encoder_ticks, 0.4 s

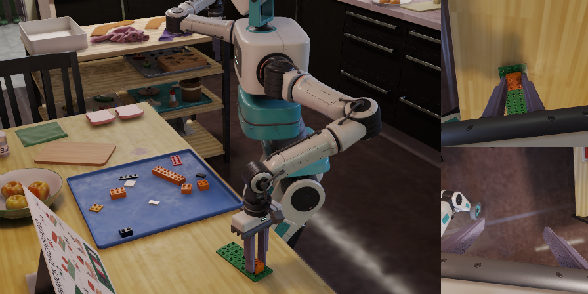R joints 96 18 77 108 -99 -99 -128, 170 -604 976, 0 0 -100, 0 -100 0, 128. L joints 91 123 -111 108 83 -71 -69, 167 596 786, 0 0 -100, 83 56 0, 30. Torso joints 327. Base. Camera 336 1656 1682, -7 -88 -46, -100 9 -2
3142,2256,2924,3278,920,925,594,128,3082,3449,790,3282,2992,1236,1260,30,327,0,0,2048

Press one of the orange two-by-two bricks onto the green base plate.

3143,2256,2922,3278,919,925,594,128,3080,3451,792,3285,2991,1235,1262,46,327,0,0,2048
